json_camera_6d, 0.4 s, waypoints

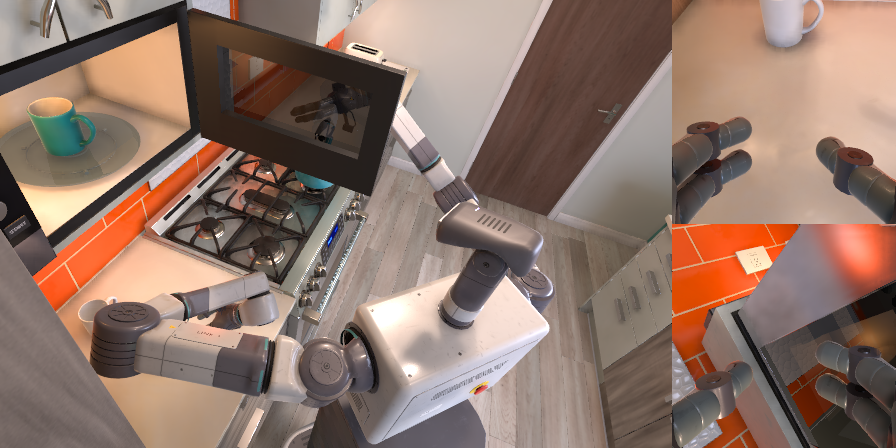R -95 -280 973, -94 31 -13, 24 35 -91, 39, tips 0 -29 145, 12 28 146, -12 28 146. L -394 286 1096, -87 27 41, 19 -59 78, 40, tips 0 29 145, 12 -28 146, -12 -28 146. Camera 1166, 15 -70 -70
{"right": {"position": [-0.095, -0.280, 0.973], "rotation": [0.234, 0.886, 0.400, 0.240, 0.346, -0.907], "gripper": 0.039, "thumb": [0.000, -0.029, 0.145], "index": [0.012, 0.028, 0.146], "middle": [-0.012, 0.028, 0.146]}, "left": {"position": [-0.394, 0.286, 1.096], "rotation": [-0.458, -0.758, -0.463, 0.187, -0.592, 0.784], "gripper": 0.040, "thumb": [0.000, 0.029, 0.145], "index": [0.012, -0.028, 0.146], "middle": [-0.012, -0.028, 0.146]}}

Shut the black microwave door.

{"right": {"position": [-0.092, -0.280, 0.972], "rotation": [0.234, 0.886, 0.400, 0.240, 0.346, -0.907], "gripper": 0.040, "thumb": [0.000, -0.029, 0.145], "index": [0.012, 0.028, 0.146], "middle": [-0.012, 0.028, 0.146]}, "left": {"position": [-0.394, 0.284, 1.095], "rotation": [-0.458, -0.759, -0.463, 0.187, -0.592, 0.784], "gripper": 0.041, "thumb": [0.000, 0.029, 0.146], "index": [0.012, -0.029, 0.146], "middle": [-0.012, -0.028, 0.146]}}
